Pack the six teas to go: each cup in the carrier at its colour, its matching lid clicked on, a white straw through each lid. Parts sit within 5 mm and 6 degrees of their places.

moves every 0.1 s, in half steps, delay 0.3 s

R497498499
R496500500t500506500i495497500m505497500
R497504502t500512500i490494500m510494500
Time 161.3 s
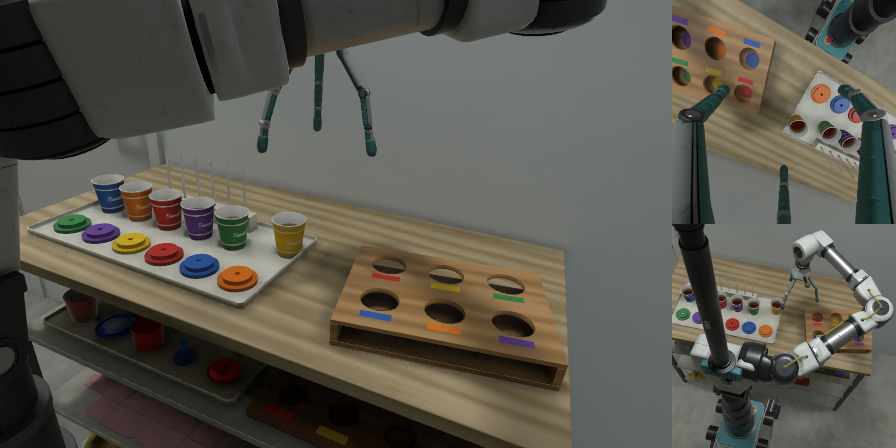C526 R492548426500600500412500547175t500404700i583548700m417548700e537488351

Rt500512500i490494500m510494500
R496502500t500511500i491495500m509495500
Rt500511500i490495500m510495500
Rt500511500i490495500m510495500
Rt500511500i491495500m509495500
Rt500511500i491494500m509494500
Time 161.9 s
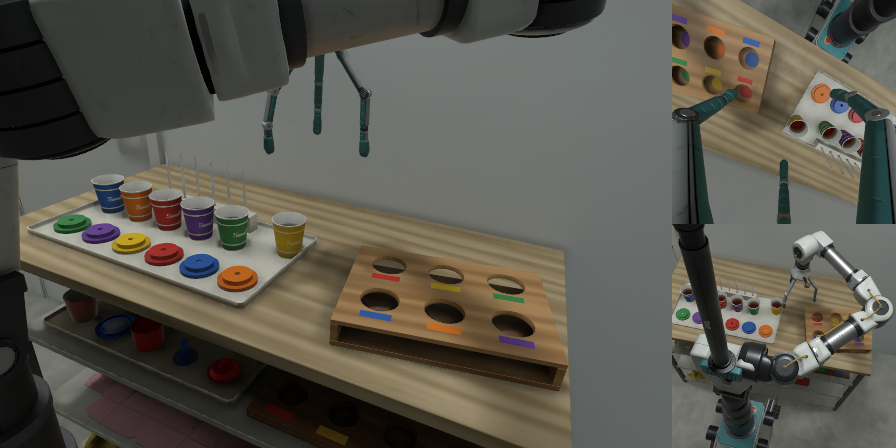C526 R492549427500600500412500547152t500418700i572541700m428541700e537489352

Rt500511500i491494500m509494500
Rt500511500i490494500m510494500
Rt500511500i490495500m510494500
R495496498t500511500i490494500m510494500
Rt500503500i496498500m504498500
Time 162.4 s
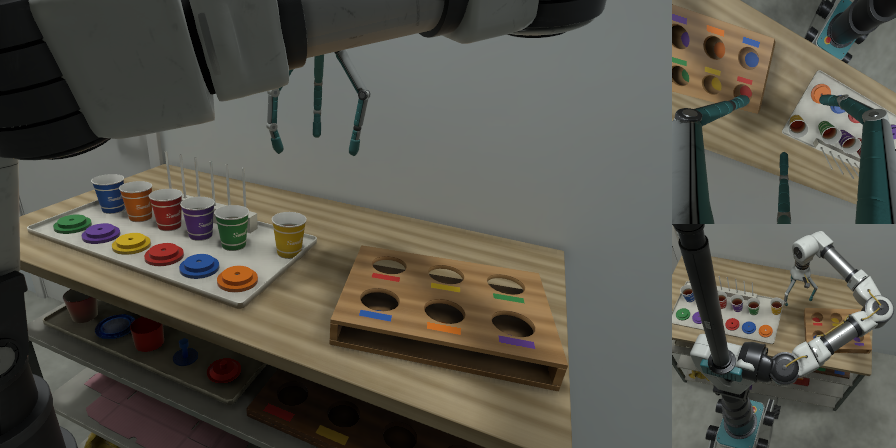C526 R492549427500600500412500547117t500436700i556532700m444532700e537489352

Rt500507499i491494499m509495499
Rt500502500i498499500m502499500
Rt500505500i495497500m505497500
Rt500499500i502501500m498501500
Rt500499500m499501500
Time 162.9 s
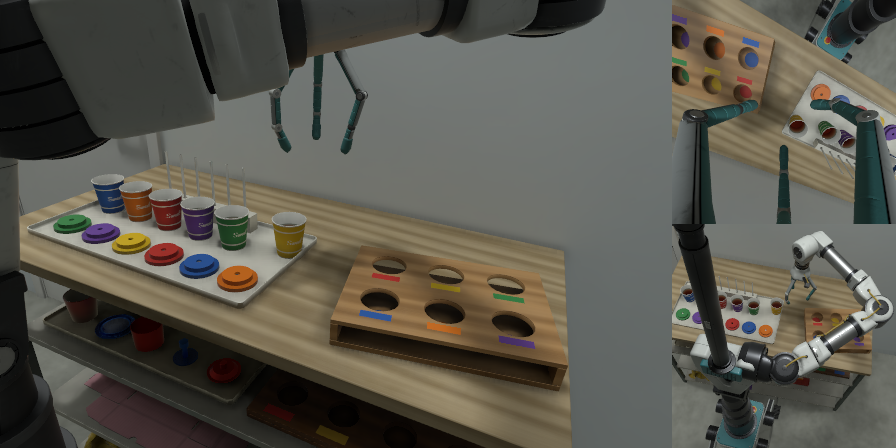C526 R491549427500600500412500547090t500449700i544526700m456526700e537488352

B500501502
B500508512
B501520529
B501533545
R481496511 B500541555
B500543558
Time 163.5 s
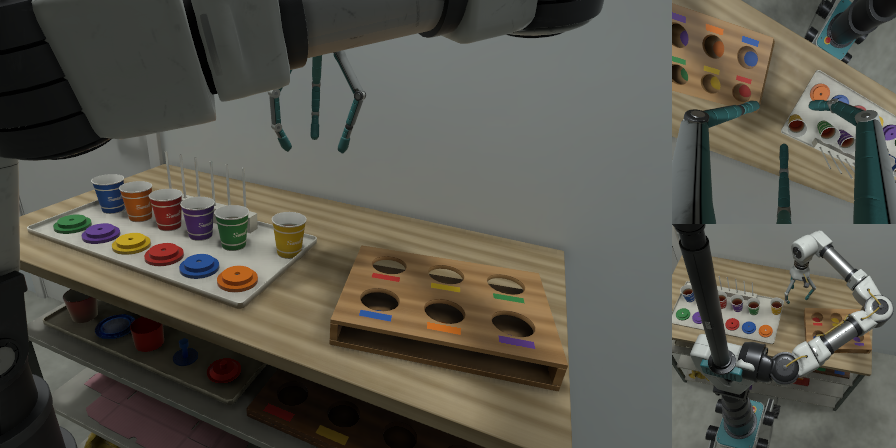C526 R490549428499600500411499546086t500451700i543525699m457525700e536488354

B500538554
B501528542
B500514524
hold
hold
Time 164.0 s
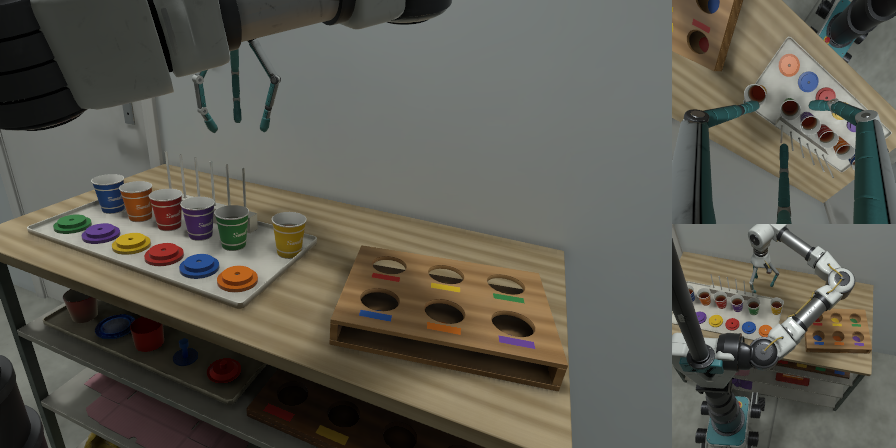C526 R455549451500600500404500529086t500451700i543525699m457525700e511488391

hold
hold
hold
hold
hold
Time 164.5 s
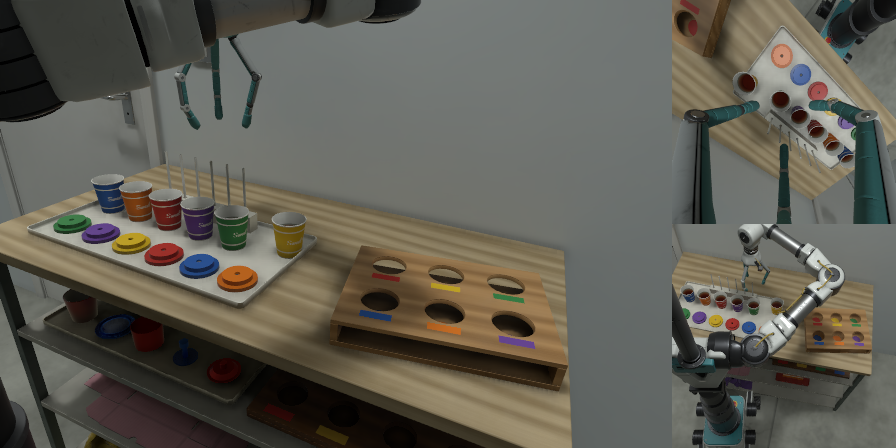C526 R445549456500600500403500524086t500451700i543525699m457525700e509489394

hold
hold
hold
R514510497500496500500 B500500500
R530522497500492500500
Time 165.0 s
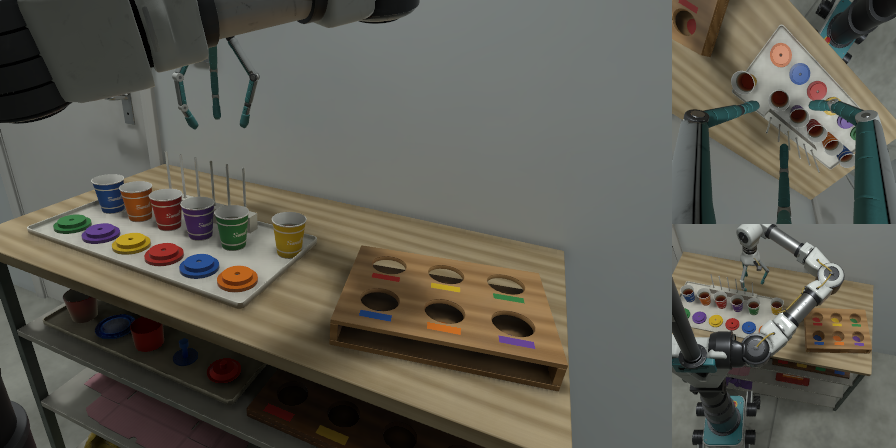C526 R444549457500600500403500524086t500451700i543525699m457525700e507488396

R558542497500488500500
R580558496500486500500
R597574493500484500500
R604584494502482499500
R600592494502482499500
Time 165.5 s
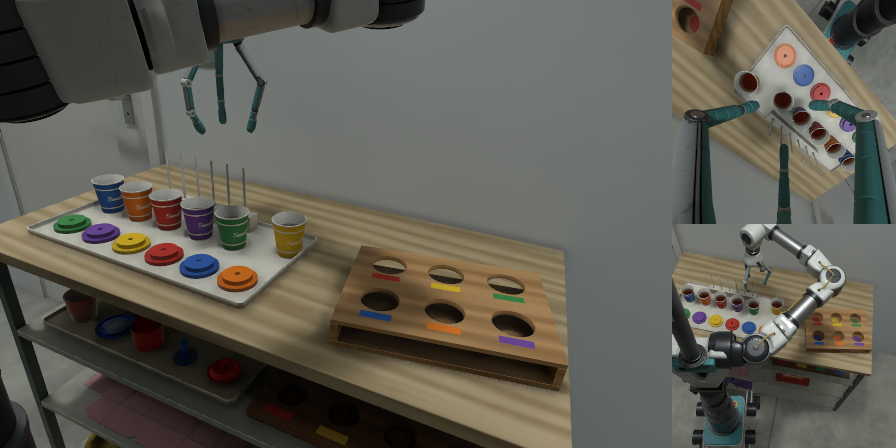C526 R447551457500600500402500521086t500451700i543525699m457525700e509491393

R591600495502480499500
R576610496499480498500e519542460
R558616497499480498500e515538466
R537608497501482497500
R519590496502484499500
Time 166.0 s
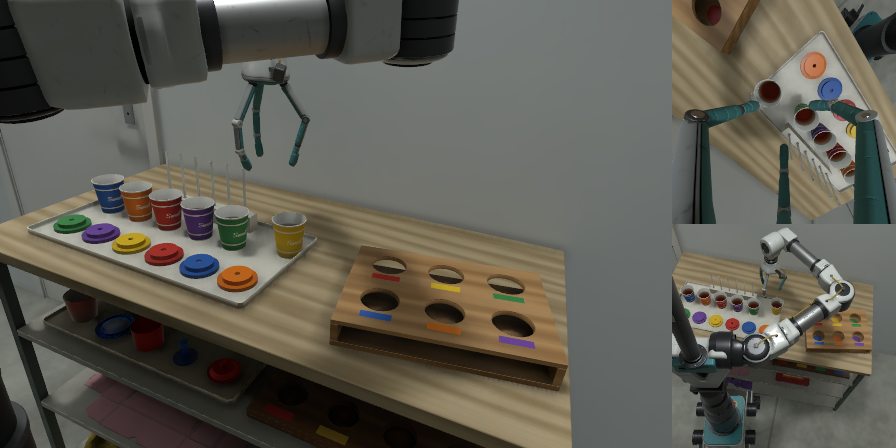C526 R467567456499600500400499510086t500451700i543525699m457525700e516500381

R508560498502484499500
R501534497502486499500
R499516498
hold
hold
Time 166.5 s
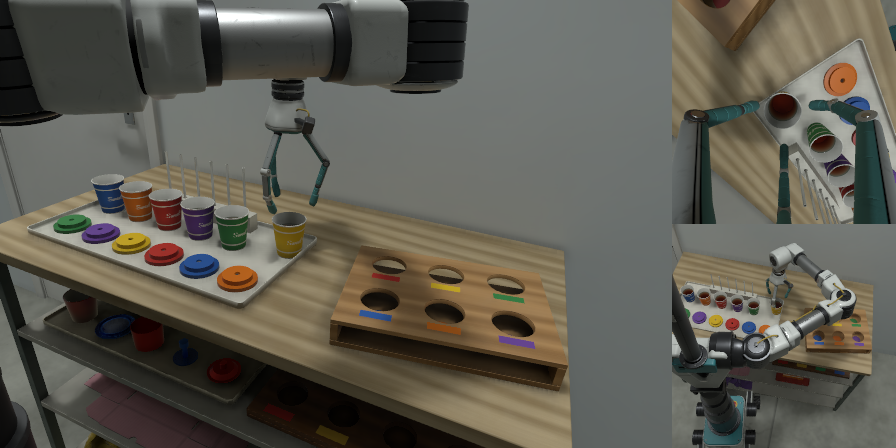C526 R477589456500600500400500496086t500451700i543525699m457525700e518507378

hold
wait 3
R498516497t500505500i496498500m504497500
R498534497498500501500
R498546497t500505500i496498500m504497500
R499546498t500505500i496498500m504498500
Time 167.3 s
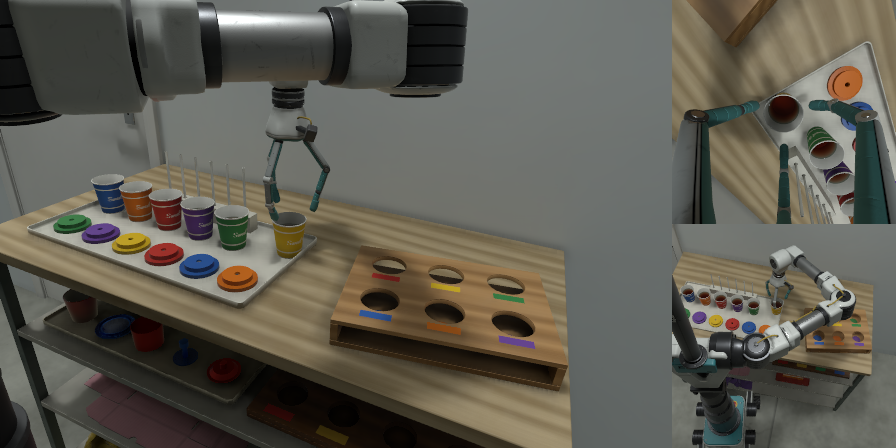C526 R477591456500600500400500492086t500451700i543525699m457525700e518507378

R499534498t500505500i496498500m504498500
Rt500505500i496498500m505498500
R499508498t500505500i496498500m504498500
R497502499t500505500i496498500m504497500
R497502499t500500499i496497500m504497500
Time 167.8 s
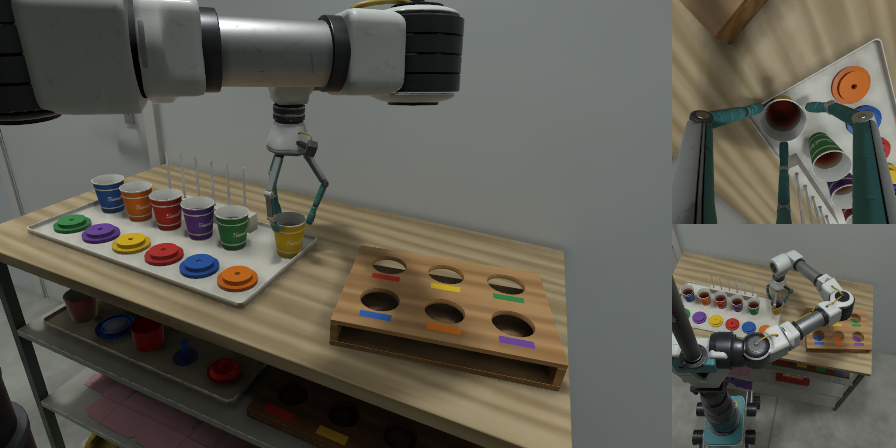C526 R477599456500600499400500492072t500459700i537522699m463521700e518510379

R497498499t500499500i496497500m500499500
R497482499t500504499i497498499m503498499
R503460496t500510499i492496499m508496499
R523436487m510495498
R549422473i492495499
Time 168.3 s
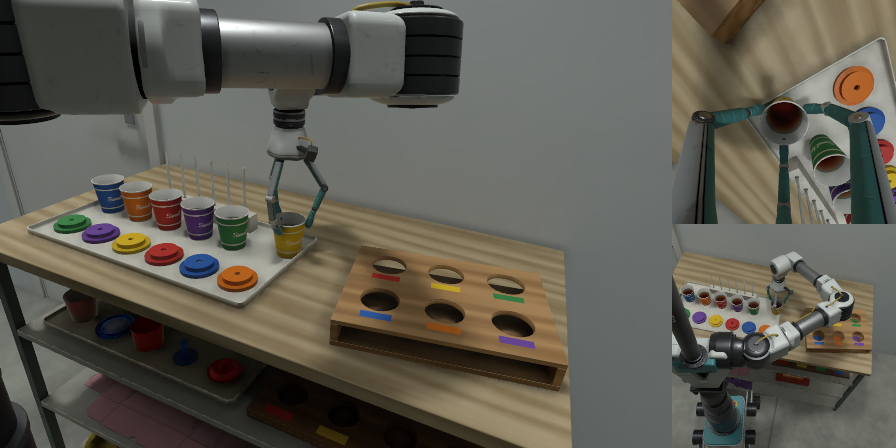C526 R477601456500600499400500492064t500462699i533519699m467519700e518511379

R579424458i492494498m509494498e520476422
R603434447t500506499
R620452439
R627464436
R631474435500500500500
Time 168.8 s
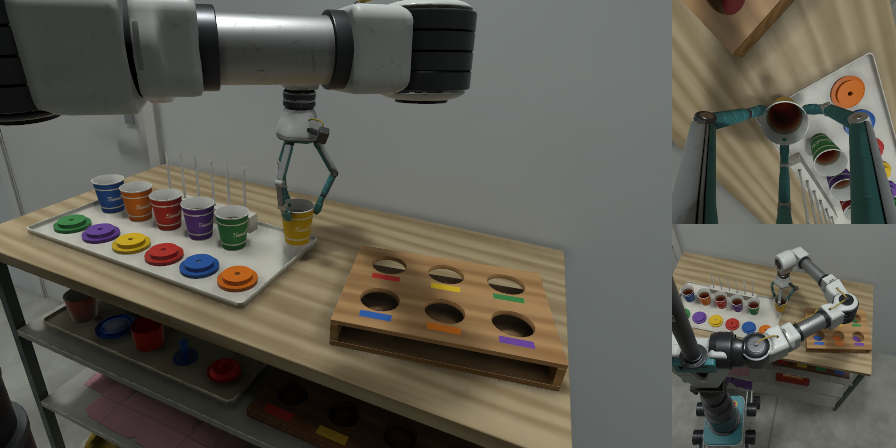C526 R484590453500600500400500492062t500464699i533519700m468519699e520508372

R633480434
R632484433
R632486433
R632488433
R633492434
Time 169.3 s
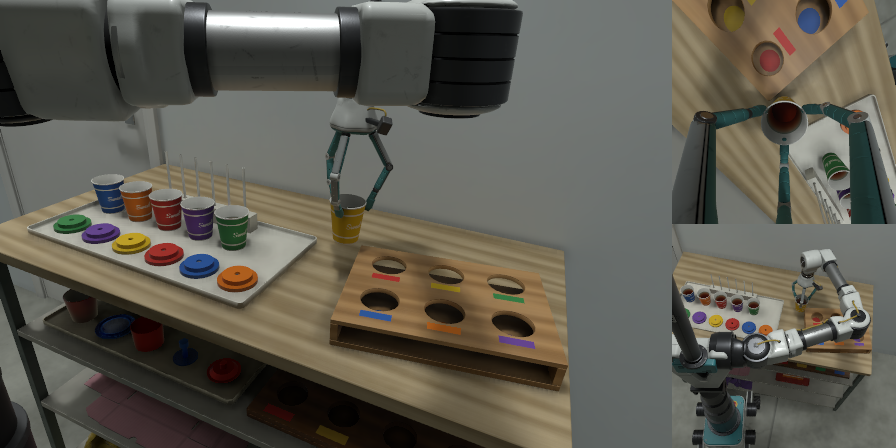C526 R510583441499600500400499492061t500464699i532518699m468519699e523507353

R628494435i492497499m508493499
R621498438
R601506448
R578512459
R548514475
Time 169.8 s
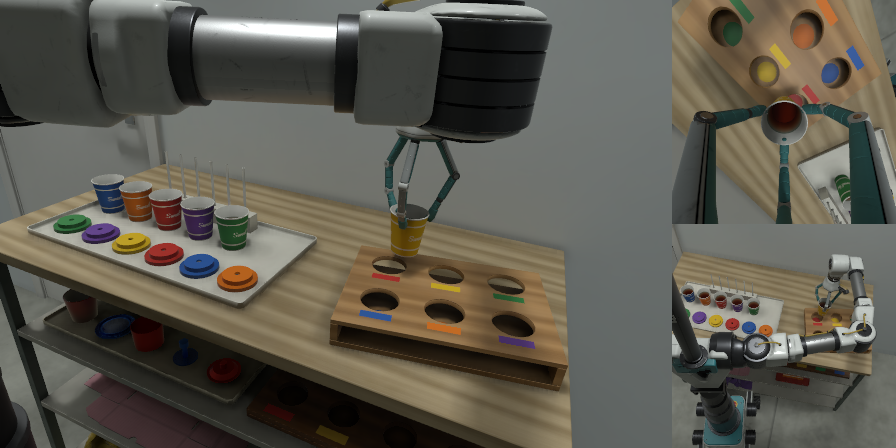C526 R537582429499600500400499492061t500464699i532518699m468519699e523509340

R523512487i494496499m509495498
hold
hold
hold
hold
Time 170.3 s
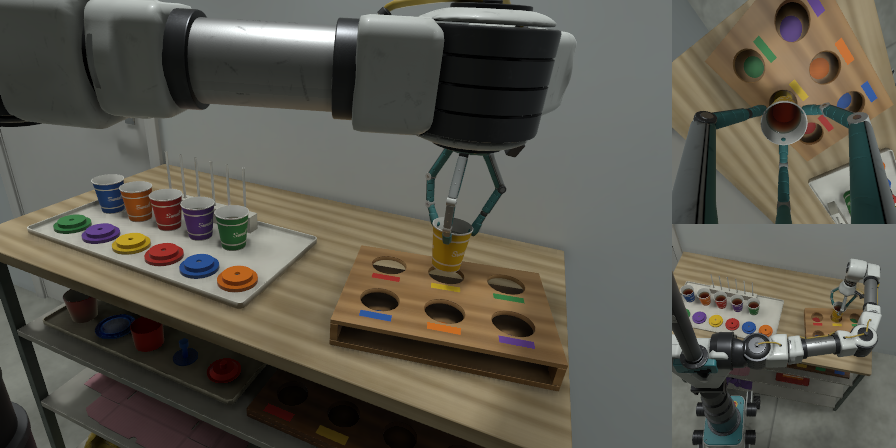C526 R552584422499600500400499492061t500464699i531519699m467518700e522510337

hold
R497510499
R499524498
R499542498
R499554498
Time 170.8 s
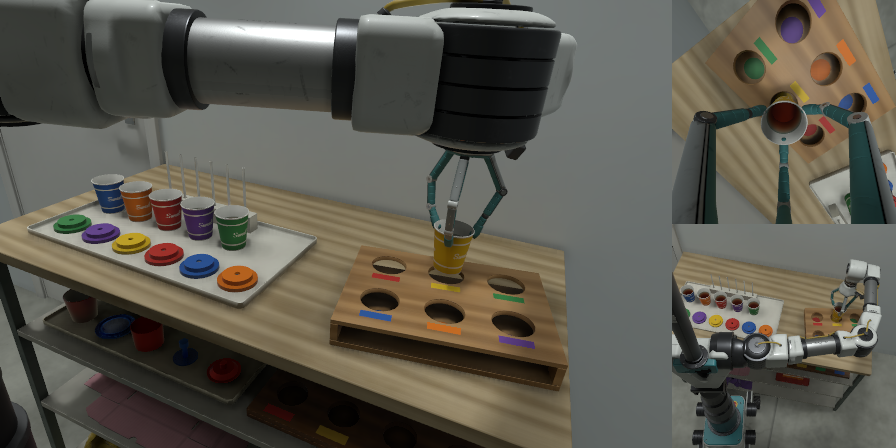C526 R553585421499600500400499492060t500464699i532518699m468518700e522510337

R497554499e502502508
R496548497e500502509
R497532499e502500508
R496520497e501500506
R497508499
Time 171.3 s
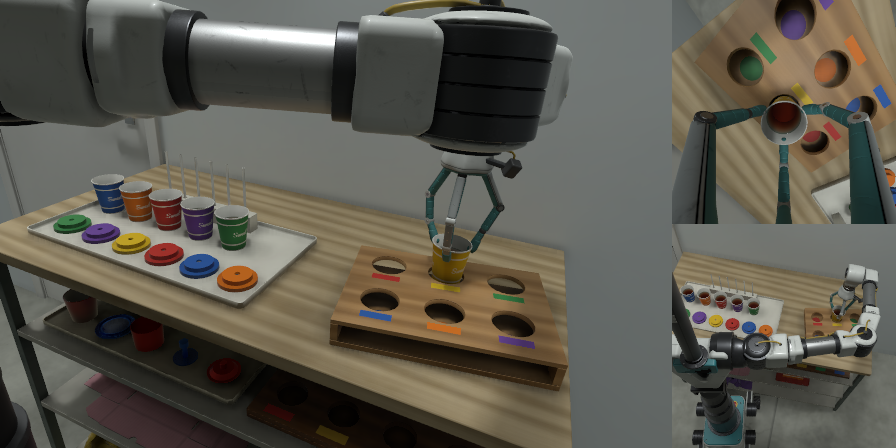C526 R553594421499600500400499492060t500464699i532518699m468518700e522511338

hold
hold
hold
Rt500505500i494497499m506496499
Rt500502500i498499500m502499500
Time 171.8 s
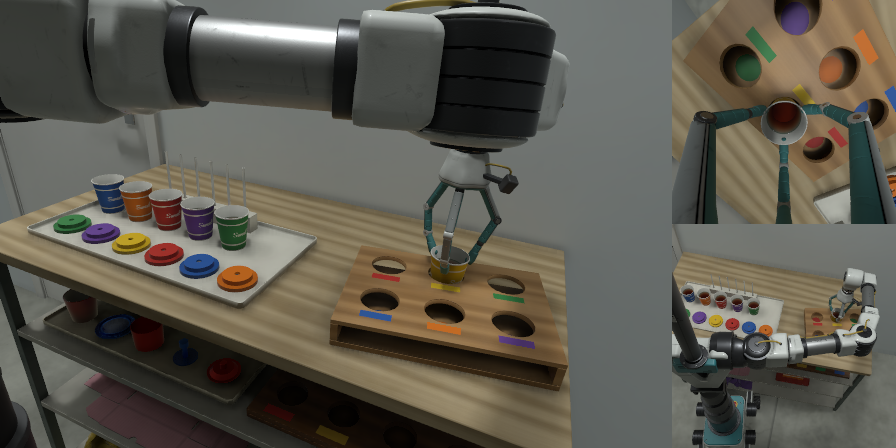C526 R553598421499600500400499492060t500464699i532518699m468518700e522510338

Rt500499500i501500500m499500500
Rt500498500i501501500m499501500
Rt500498500i502501500m498501500
Rt500498500i502501500m498501500
R496496497t500494500i505503500m495502500
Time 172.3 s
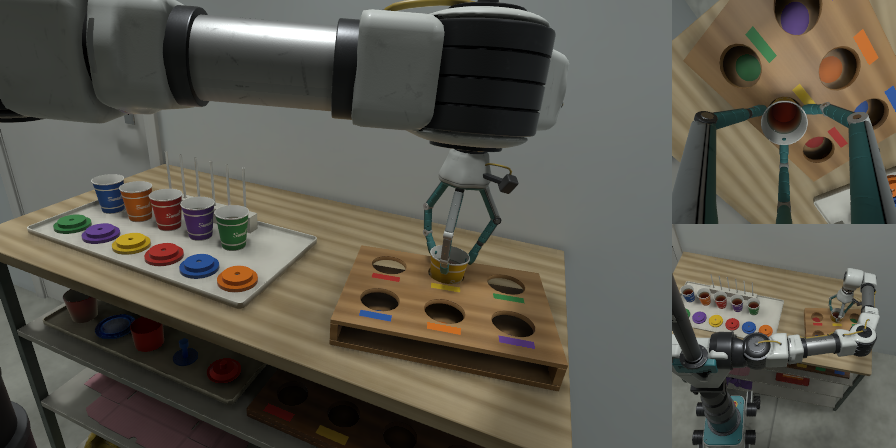C526 R553598421500600500400500492061t500464700i532519699m467519700e522510338

Rt500489500i509505500m491505500
Rm493504500
hold
Ri501501500
hold
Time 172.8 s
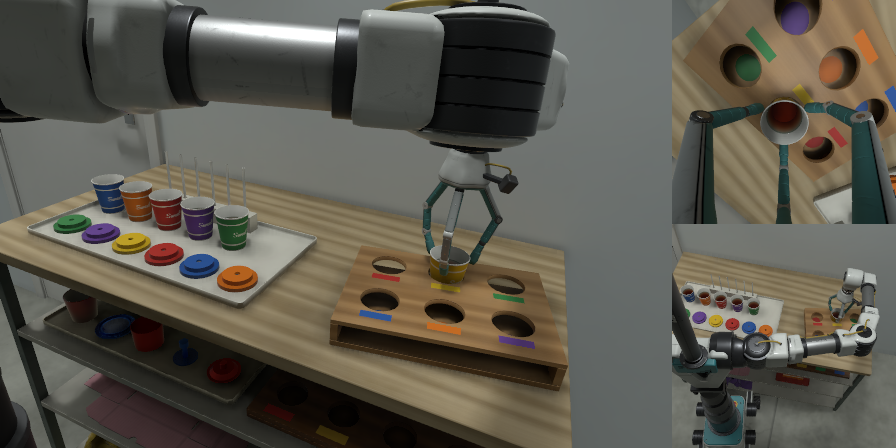C526 R553598421500600500400500492075t500456700i538522700m462522700e522510338

hold
R497476499
R491454500
R461440513
R423438527
R390450541
R371462548
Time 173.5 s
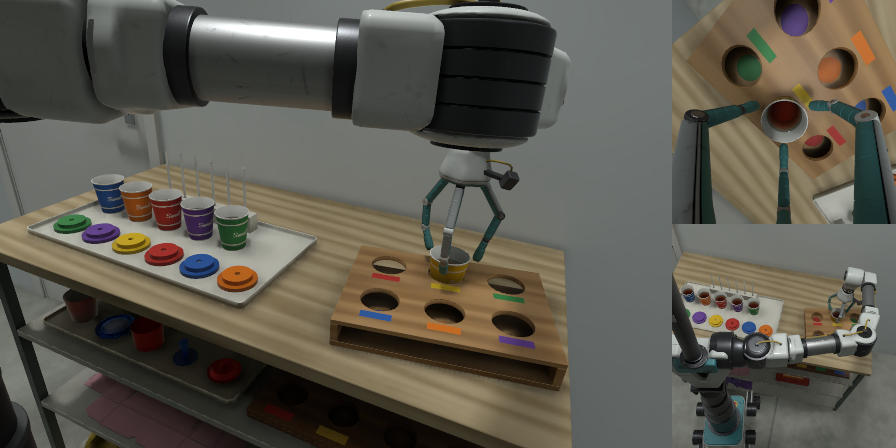C526 R553596421500600500400500492085t500451700i543525700m458524700e522510338

R361476551
R356484554
R356490554
R354492555
R356494554e502490568
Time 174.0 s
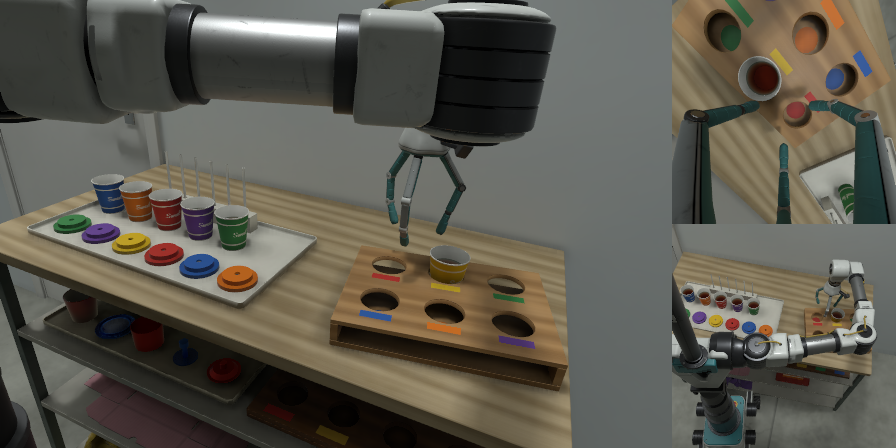C526 R533587429500600500400500492085t500451700i543525700m458524700e523509340

R355496552e498486577
R356496554
R353498553
R356500554
R355500552
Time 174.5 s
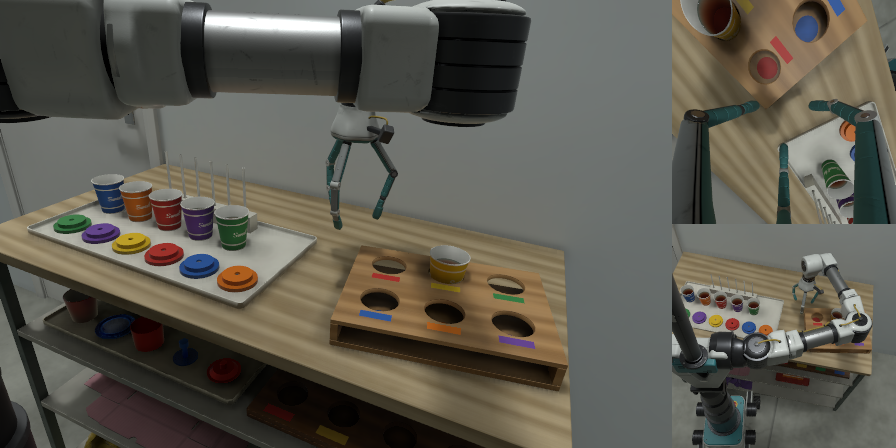C526 R508586439500600500400500492085t500451700i543525700m458524700e523508353

R356502554e472494610
R355502552e466490611
R356504554
R359508552
R378514544
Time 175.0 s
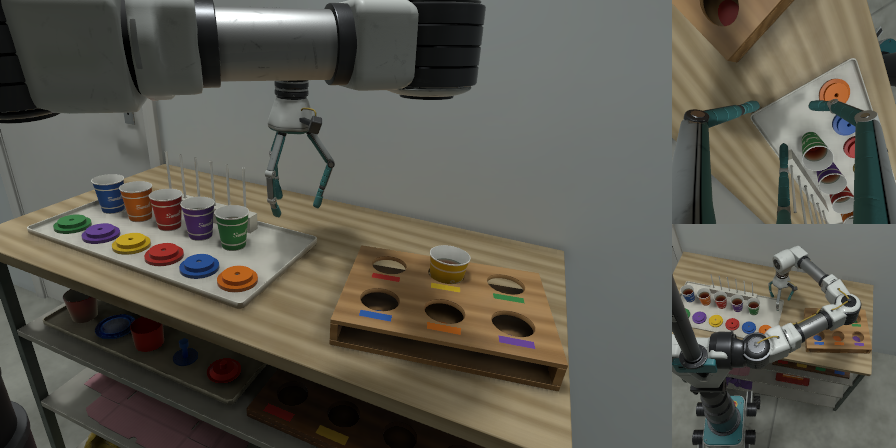C526 R476586450500600500400500492085t500451700i543525700m458524700e519506374

R401516535
R437518522
R465516511
hold
hold
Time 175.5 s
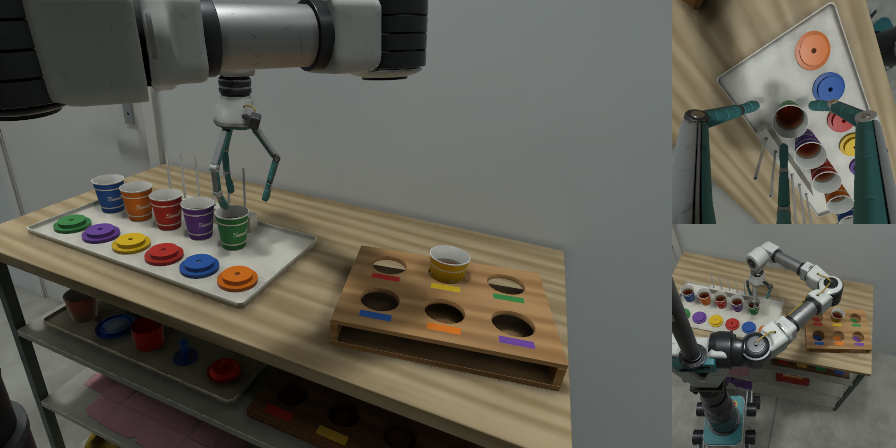C526 R450589460500600499400500492085t500451700i543525700m458524700e510506396

R497500499502500499500
hold
hold
hold
R498516497t500503500i498498500m503499500
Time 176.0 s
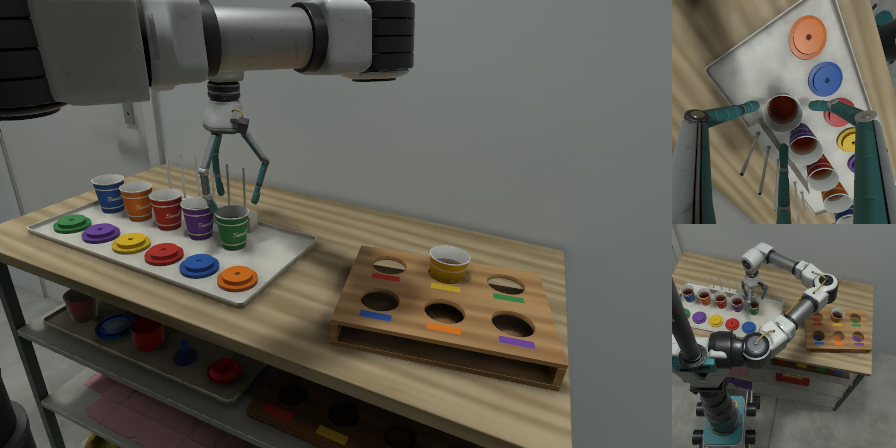C526 R446591462500600500400500492085t500451700i543525700m458524700e508507399

R501536497t500505500i496497500m504498500
R501550497t500505500m504498500
R501550497t500505500i496498500m504497500
R499534498t500505500i496498500m504497500
R497520499t500505500i496498500m505497500
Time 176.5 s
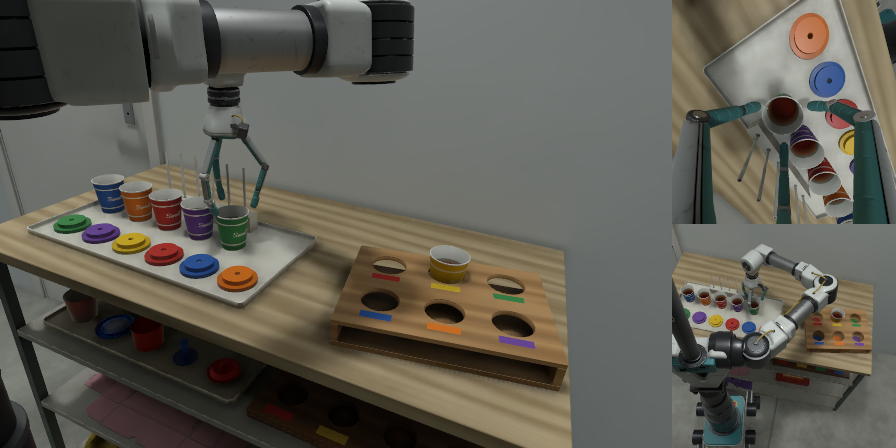C526 R446593462500600500400500492081t500453700i541523700m460523700e508508399

R497508499t500505500i496498500m505498500
Rt500505500i496498500m505498500
R497502499t500505500i496498500m505497500
R497498499t500499500i496497500m500500499
R499482498t500503499i496498499m504497499
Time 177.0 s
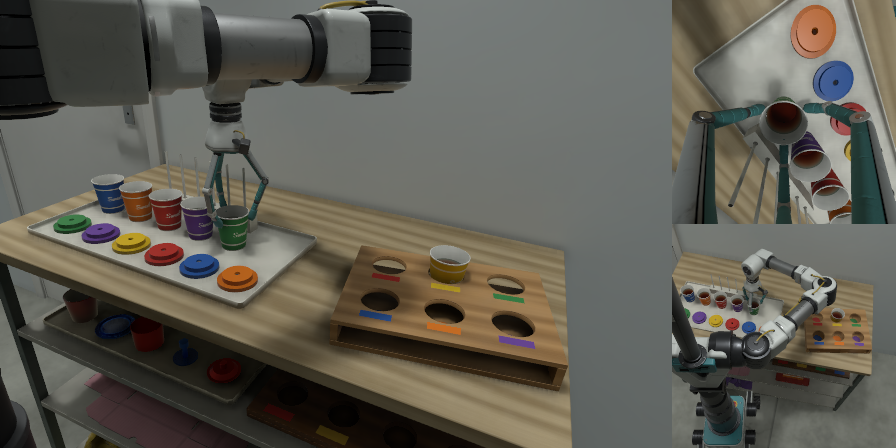C526 R447600462500600500400500492066t500462700i535520700m466520700e508511399

R504462495t500508498i491495498m510494498
R532442487e520472466
R563432474
R597434459
R618442452
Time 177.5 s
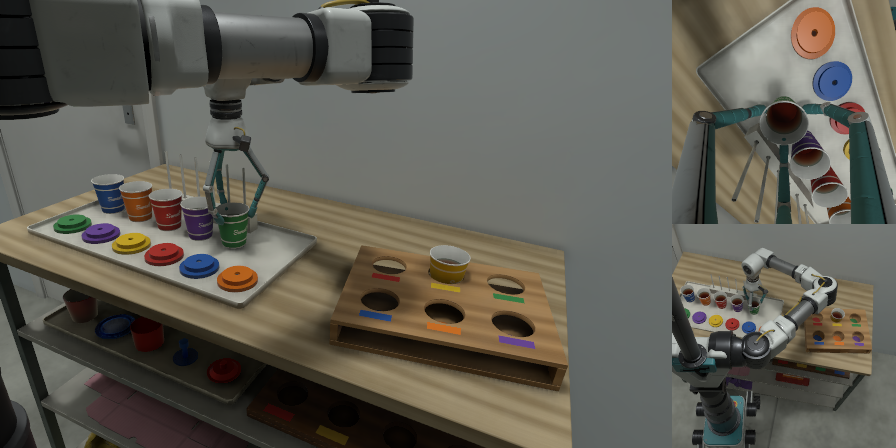C526 R447599462500600500400500492062t500463699i533519699m467519700e508510399

R629452448
R635460447
R637466446
R637468446
R637470446
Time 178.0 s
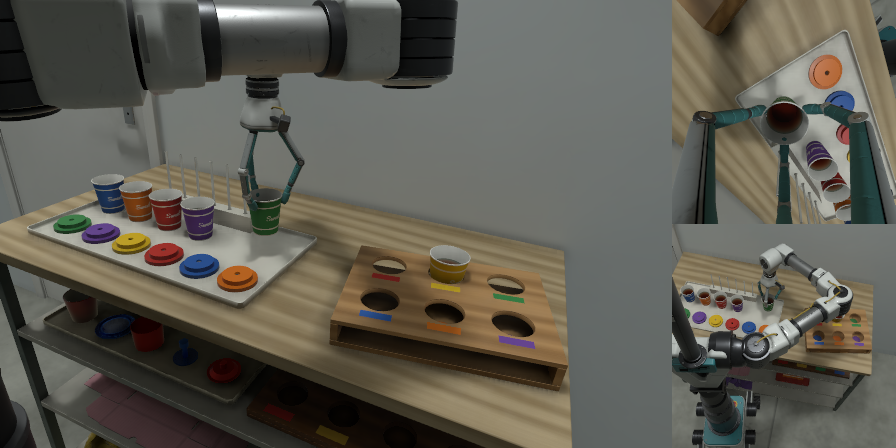C526 R465587455500600501400500492061t500464699i533519699m468519700e516506382

R637472446
R637472446
R637472446
R639472445
R639472445
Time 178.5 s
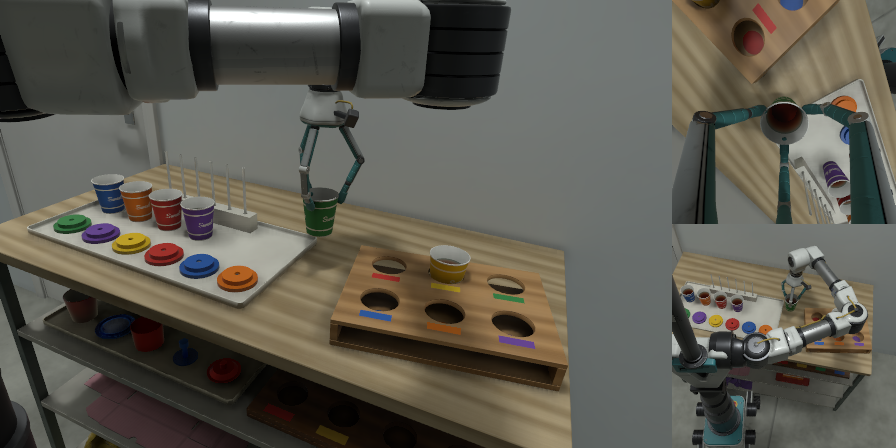C526 R496581444500600500400500492061t500464699i532519699m469519700e522506360

R639470445
R637470446
R637470446
R637472446
R639474445i492494498m508494498
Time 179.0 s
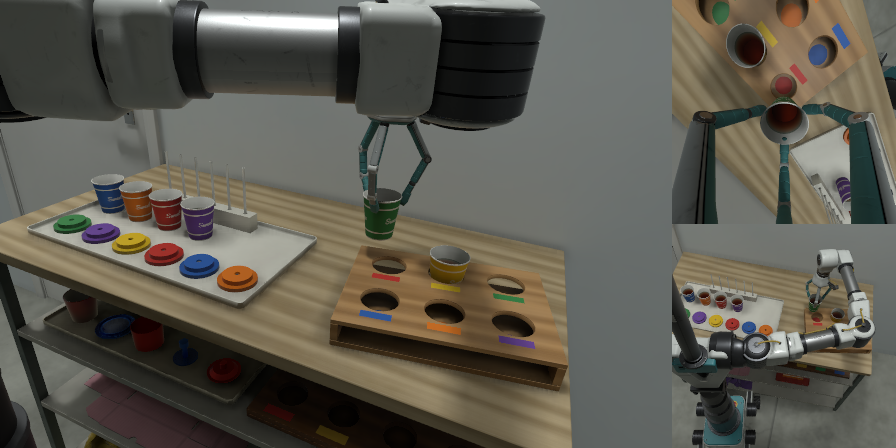C526 R522577435499600500400499492061t500464699i532519699m469519700e523507345

R637478446
R639486445
R637500446
R627524449499500498500
R611546456
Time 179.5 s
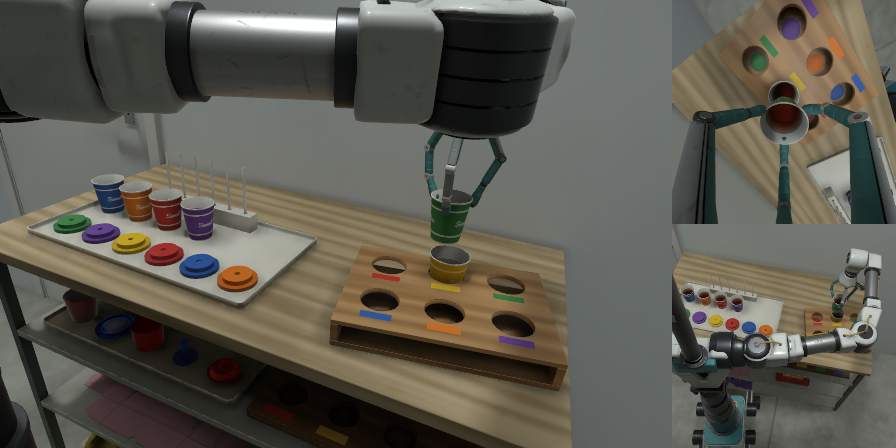C526 R553572424499600500400499492060t500464699i532518699m469518699e523507340

R578562467
R547564478
R520550486
R506532494e502500508
R499514498e502498508
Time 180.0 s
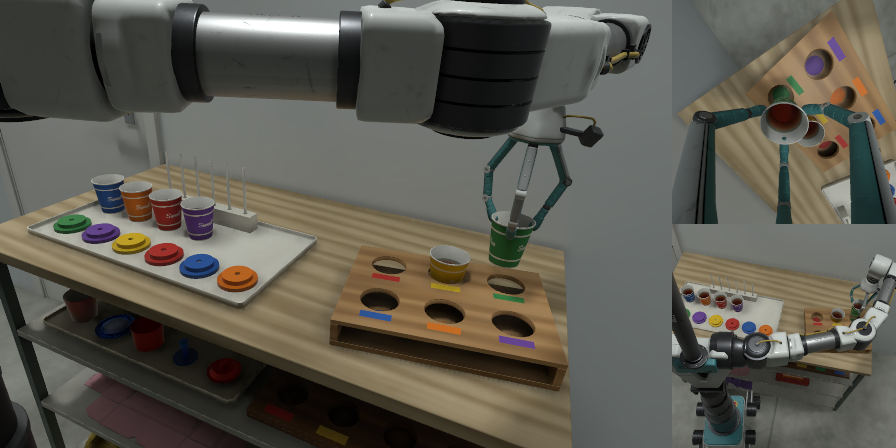C526 R575578416499600500400499492060t500464699i532518699m469518699e523508343

Re502494508
hold
hold
hold
hold
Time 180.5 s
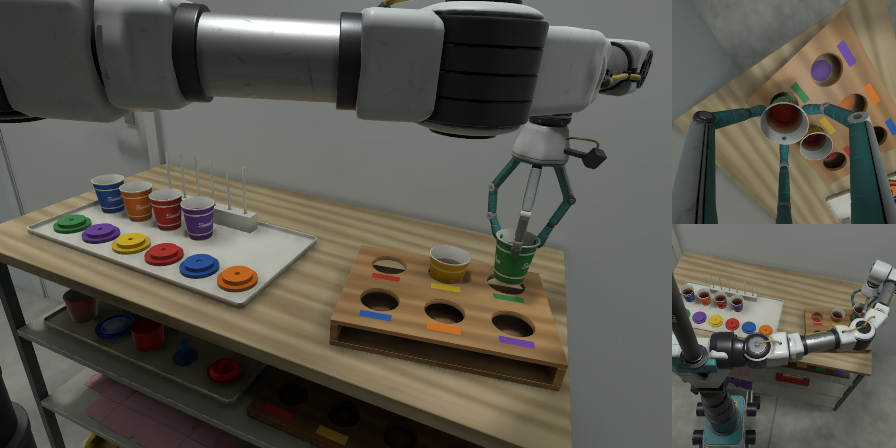C526 R579585415500600500400500492060t500464699i532518699m469518699e523509343

hold
hold
hold
hold
R495494498i493494499
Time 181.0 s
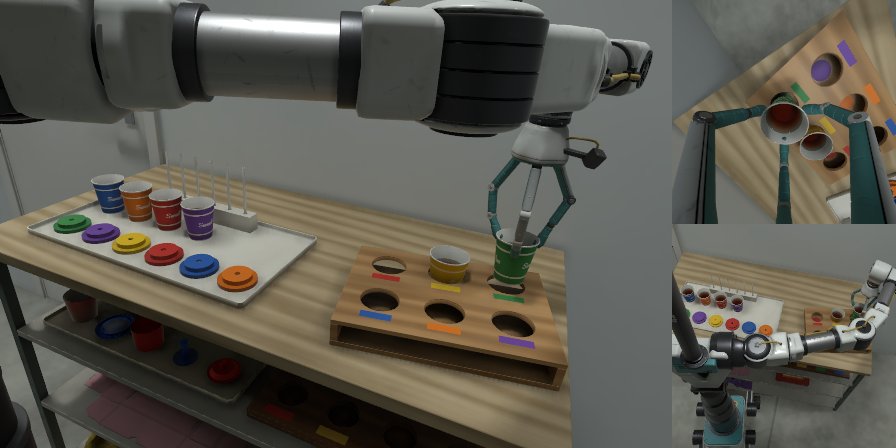C526 R578585415500600500400500492060t500464699i532518699m469518699e523508343

hold
hold
R495508498
R496524500
R496544500
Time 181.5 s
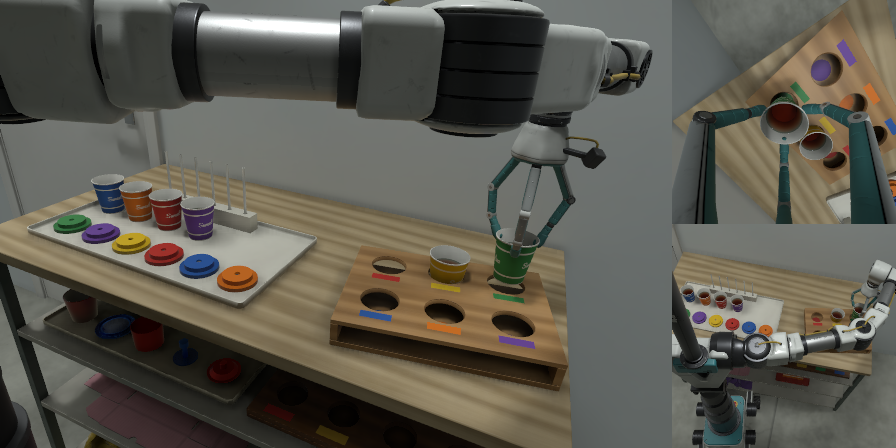C526 R578585415500600500400500492060t500464699i532518699m469518699e523508343

R497554499
R496556497
R495548498
R495534498
R495520498
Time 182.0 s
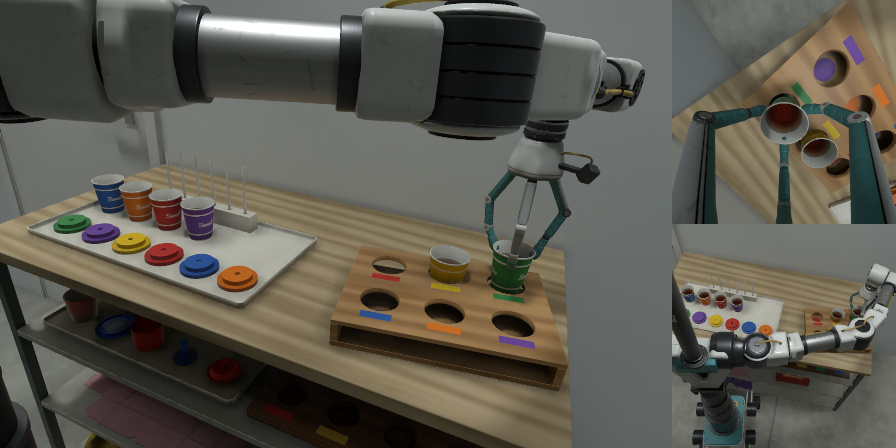C526 R578591415500600500400500492060t500464699i532518699m469518699e523509344

R496508497
R496502497t500506499m507494498
hold
hold
Rt500503500i496497500m503497500
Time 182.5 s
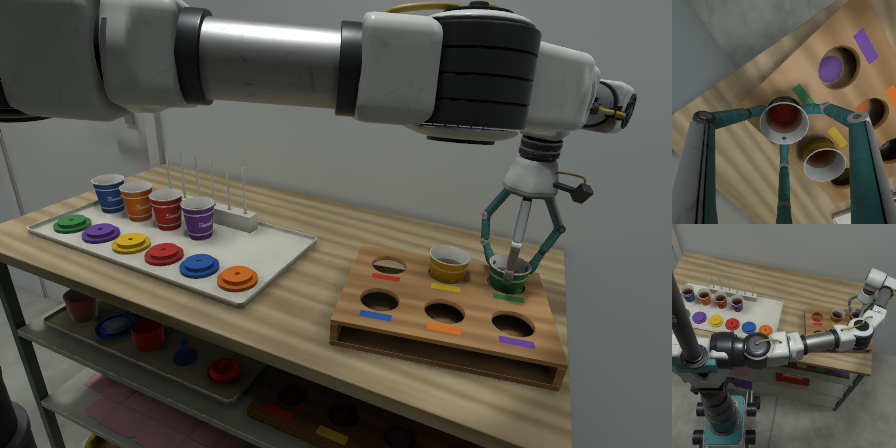C526 R578599415500600500400500492060t500464699i533518699m469518699e523511345

R496496497t500501500i500501500m500501500
Rt500499500i501501500m499501500
Rt500499500i502501500m499501500
Rt500498500i502501500m499501500
Rt500497500i502501500m498501500
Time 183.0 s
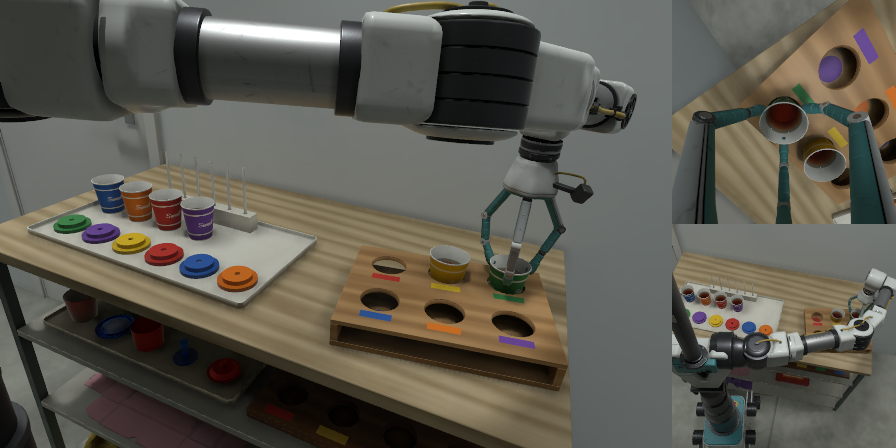C526 R578599415500600500400500492062t500463699i533518700m468518699e523511345

Rt500492500i507504500m491505500
Rt500490500i508505500m490505500
hold
Rm497502500
R497492499
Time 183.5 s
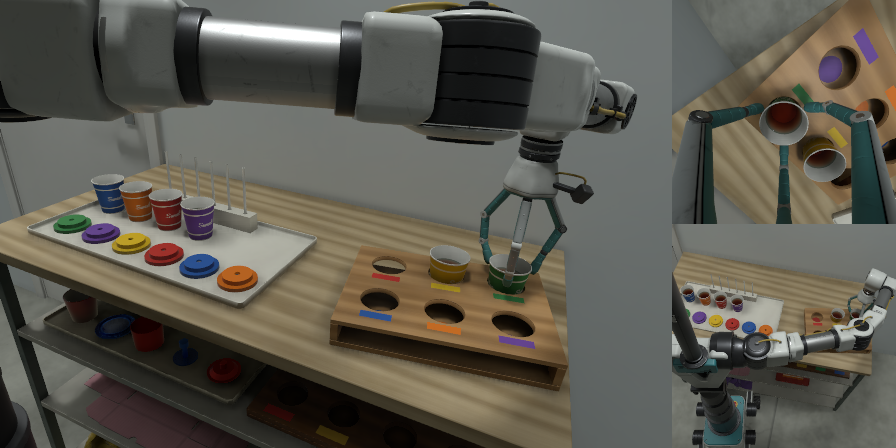C526 R578599415500600500400500492075t500456699i538521700m462522699e523511345

R497476499i500501500
R491456500
R466440510
R437434519
R406442532
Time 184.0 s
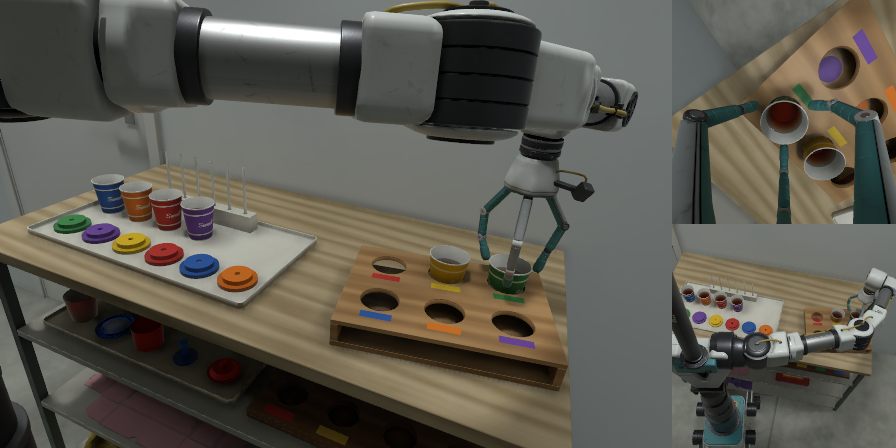C526 R578597415500600500400500492086t500451699i543524699m457525699e523511345

R383458541
R371472548
R364482549
R363488550
R362492548
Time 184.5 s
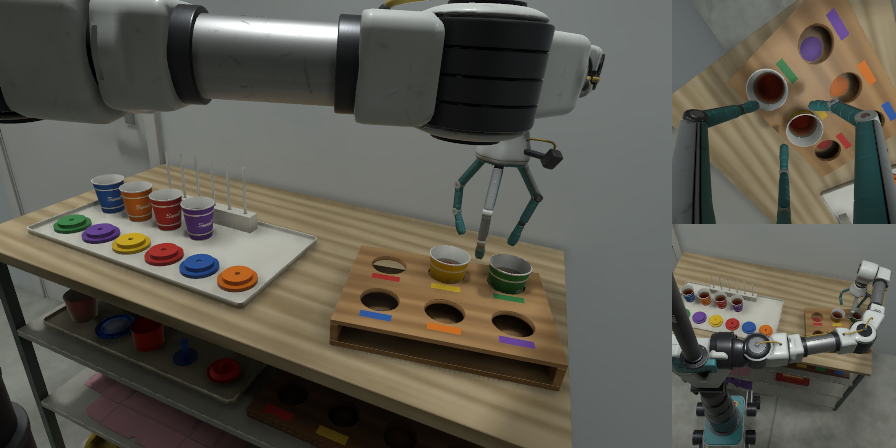C526 R564587421500600500400500492086t500451699i542525699m457525699e523509340

R362496548
R363498550
R361498551
R361498551e503492546
R363498550e502488556
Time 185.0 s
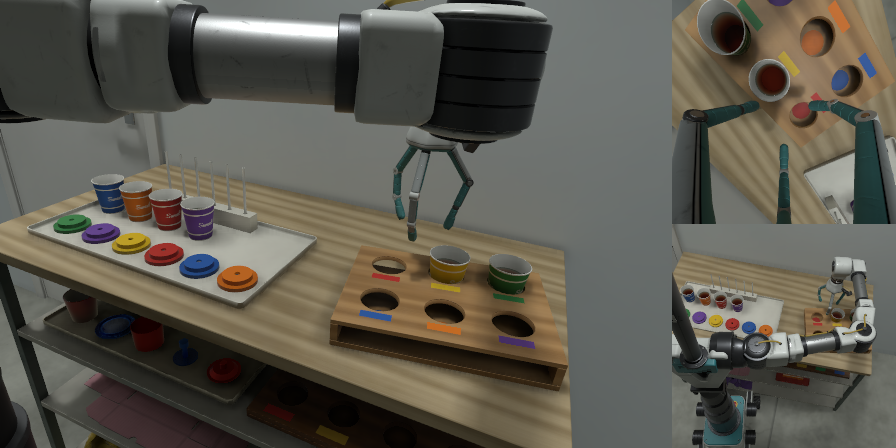C526 R540586429501600500400501492086t500451699i542525699m457525699e523509341

R363496550
R363496550
R363496550
R363498550
R363498550
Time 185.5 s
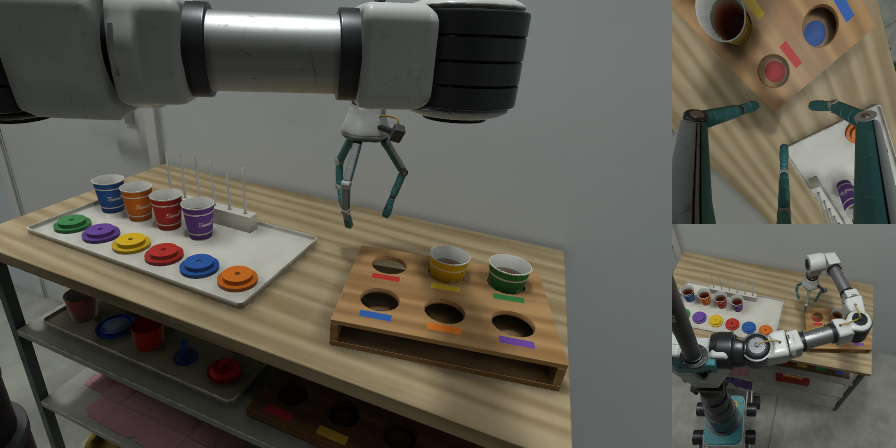C526 R510586441500600500400500492086t500451699i542525699m457525699e523507351

R363498550e481492593
R363498550e475490599
R363498550e470490602
R363498550
R363498550
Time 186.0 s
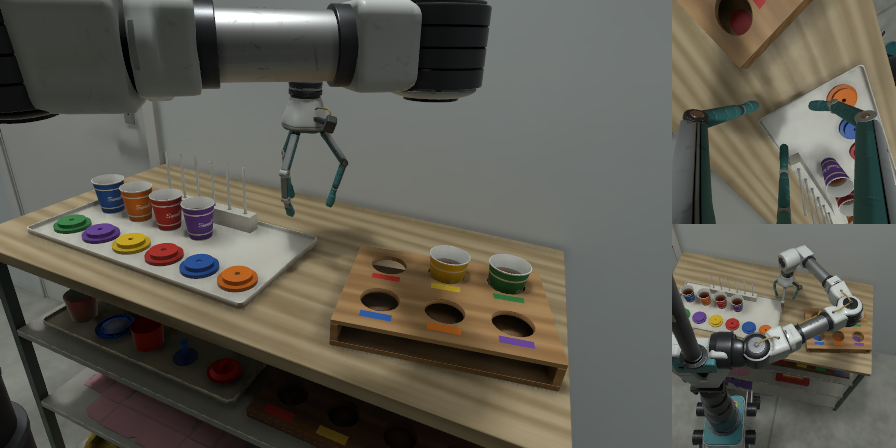C526 R485586450500600500400500492086t500451699i542525699m457525699e520506369

R363498550
R363500550
R363502550
R364504549e434498599
R370508546
